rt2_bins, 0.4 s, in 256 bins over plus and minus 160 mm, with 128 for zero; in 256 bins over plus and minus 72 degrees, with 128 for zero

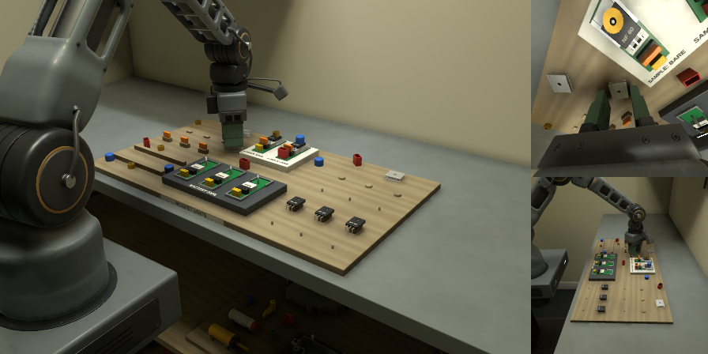R 548 103 41, 0 0 -100, -71 -71 0, 34. Base. Camera -215 -549 426, 72 54 -43, 59 -81 -2

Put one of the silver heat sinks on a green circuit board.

0 128 128 120 128 128 128 164 128 128 128
